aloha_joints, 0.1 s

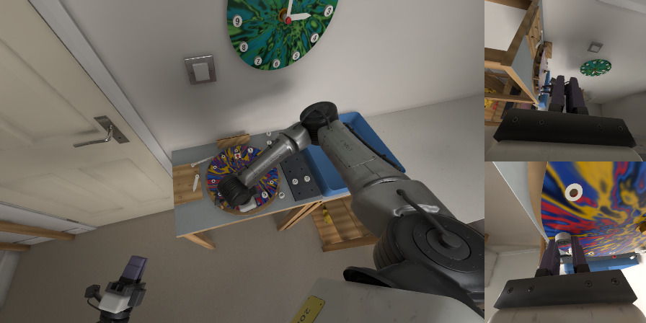R joints 68 42 -103 122 69 -99 20, 334 -221 47, -18 -37 -91, 90 -43 0, 22. L joints 70 59 -124 117 81 43 -115, 418 163 118, 57 -82 2, -1 1 100, 8. Torso joints 468. Base. Head -43 59. Camera 209 -46 693, 37 -35 -86, -69 -73 0
[1.221, 1.024, -2.169, 2.050, 1.418, 0.743, -1.999, 0.08, 1.184, 0.741, -1.803, 2.128, 1.203, -1.725, 0.357, 0.23, 0.468, 0.000, 0.000, 0.000, -0.758, 1.038]

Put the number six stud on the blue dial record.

[1.221, 1.025, -2.170, 2.050, 1.417, 0.743, -1.998, 0.10, 1.169, 0.735, -1.810, 2.112, 1.184, -1.712, 0.353, 0.00, 0.468, 0.000, 0.000, 0.000, -0.759, 1.037]
